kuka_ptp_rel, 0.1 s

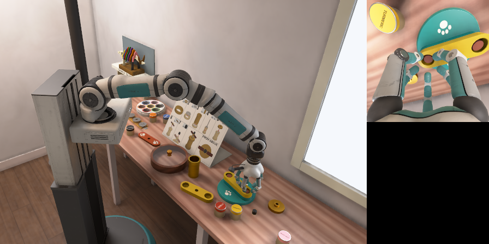R joints 9 71 57 0 52 -61, 743 -107 87, 0 0 -100, 62 79 0, 43, tips 0 -30 147, 28 -9 147, 18 24 147, -18 24 147, -28 -9 147. Torso joints 860. Base. Camera 427 -1064 1004, 0 85 -52, 100 2 4

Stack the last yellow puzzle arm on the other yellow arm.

GRIP(84.2)
SET_thumb({thumb_x 0.0, thumb_y -20.0, thumb_z 3.0})
SET_index({index_x 26.0, index_y -9.0, index_z 1.0})
SET_middle({middle_x 11.0, middle_y 15.0, middle_z 3.0})
SET_ring({ring_x -11.0, ring_y 16.0, ring_z 3.0})
SET_little({little_x -26.0, little_y -8.0, little_z 1.0})
